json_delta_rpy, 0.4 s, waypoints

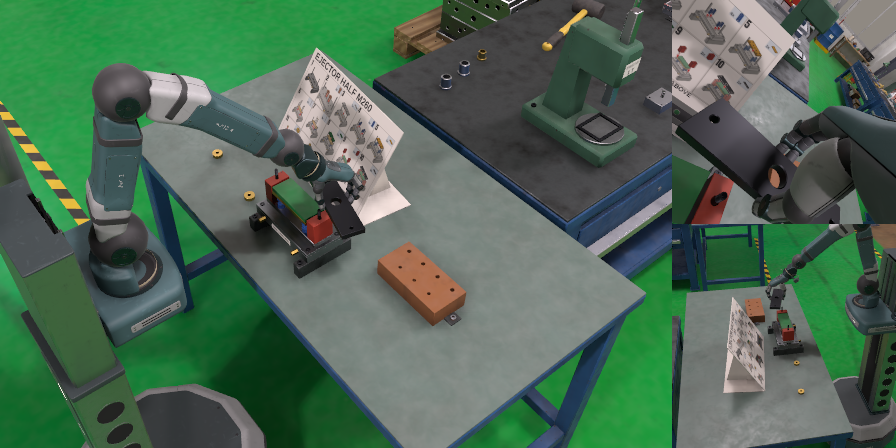R 525 -109 215, 1 -1 -100, 97 -25 1, 50, tips 16 13 125, 24 78 125, 7 78 126. Base. Camera -210 -1077 1411, 42 55 -72, 79 -61 -1

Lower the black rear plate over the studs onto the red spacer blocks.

{"arm": {"position": {"x": -14.2, "y": 94.8, "z": 29.6}, "rotation": {"roll": 0.5, "pitch": 0.1, "yaw": 11.0}, "grip": 0.37, "thumb": {"thumb_x": 2.2, "thumb_y": 32.7, "thumb_z": -8.0}, "index": {"index_x": -2.1, "index_y": -16.5, "index_z": -3.1}, "middle": {"middle_x": -0.7, "middle_y": -16.4, "middle_z": -4.8}}, "base": {"forward": -0.2, "left": 0.0, "turn_left": 0.0}}
